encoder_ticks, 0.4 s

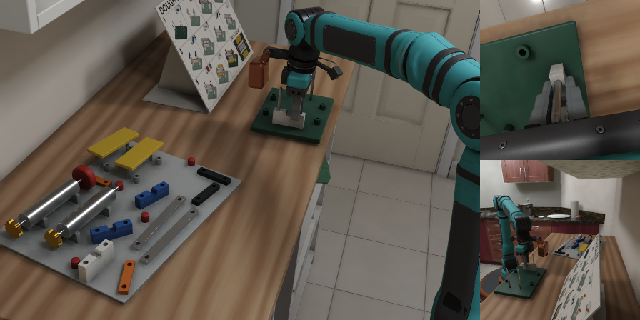R joints 33 4 98 0 78 -46, 595 -344 59, 0 0 -100, -23 97 0, 16. Camera 91 934 807, 38 -74 -55, -87 -49 6
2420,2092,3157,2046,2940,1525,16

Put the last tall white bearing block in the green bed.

2421,2092,3163,2047,2931,1524,31
